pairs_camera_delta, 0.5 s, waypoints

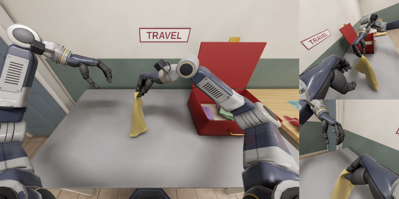R -49 -28 468, -49 76 42, -59 -65 49, 0, tips 16 41 125, 20 53 126, 3 51 125, -13 47 122, -28 49 109. L -204 -74 435, 33 78 53, -80 53 -29, 41, tips 15 -19 124, 21 -75 125, 4 -75 125, -13 -75 122, -27 -77 109. Base. Head 0 42. Camera 1405, 0 -74 -67

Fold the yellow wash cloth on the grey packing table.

R: position x=+18 y=-15 z=-10 rotation rx=+10.5 ry=+1.2 rz=-10.9 thumb thumb_x=+4 thumb_y=+36 thumb_z=-19 index index_x=-1 index_y=-23 index_z=-10 middle middle_x=+1 middle_y=-9 middle_z=-5 ring ring_x=+0 ring_y=+0 ring_z=+0 little little_x=+0 little_y=+0 little_z=+0 | L: position x=-9 y=+20 z=+19 rotation rx=-8.4 ry=-6.2 rz=-10.1 grip=+1 thumb thumb_x=-1 thumb_y=+0 thumb_z=+0 index index_x=+0 index_y=+0 index_z=+0 middle middle_x=+0 middle_y=+0 middle_z=+0 ring ring_x=+0 ring_y=+0 ring_z=+0 little little_x=+0 little_y=+0 little_z=+0 | base forward=+0 left=+0 turn_left=+0.0
